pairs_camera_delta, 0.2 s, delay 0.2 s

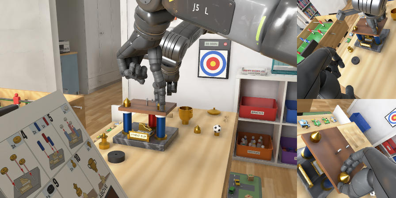R 41 18 883, -1 97 26, -7 -26 96, 24, tips 15 25 124, 24 63 125, 7 64 125, -10 43 56, -22 42 51. L 1 -24 591, 12 94 32, 53 22 -82, 28, tips 16 -17 107, 16 -76 108, 6 -44 74, -10 -40 66, -21 -39 60. Base. Camera 1125, 0 -97 -25

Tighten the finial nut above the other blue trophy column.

R: position x=+0 y=+0 z=+1 rotation rx=+0.2 ry=-40.5 rz=-11.2 grip=+4 thumb thumb_x=+0 thumb_y=-2 thumb_z=-1 index index_x=+0 index_y=+3 index_z=+0 middle middle_x=+0 middle_y=+3 middle_z=-1 ring ring_x=+0 ring_y=+0 ring_z=+0 little little_x=+0 little_y=+0 little_z=+0 | L: position x=+0 y=+0 z=+0 rotation rx=-0.1 ry=+0.0 rz=+0.0 grip=-1 thumb thumb_x=+0 thumb_y=+0 thumb_z=+0 index index_x=+0 index_y=+0 index_z=+0 middle middle_x=+0 middle_y=+0 middle_z=+0 ring ring_x=+0 ring_y=+0 ring_z=+0 little little_x=+0 little_y=+0 little_z=+0 | base forward=+0 left=+0 turn_left=+0.0
